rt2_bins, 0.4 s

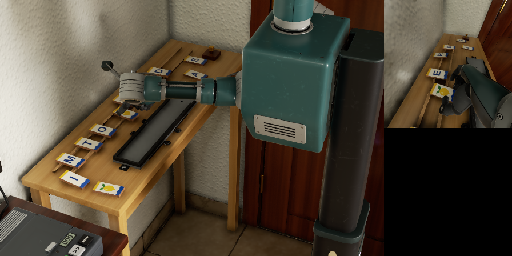R 601 -292 35, 50 -9 -86, -18 -98 0, 27, tips 16 18 106, 16 77 107, 6 43 74, -10 41 66, -21 39 59. Base. Camera -217 1095 1082, 33 -75 -58, -92 -39 -2

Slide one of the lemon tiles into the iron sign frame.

0 134 128 110 131 144 129 181 128 128 128 128 128 128 128 128 128 128 128 128 128 128 128 128 128 128
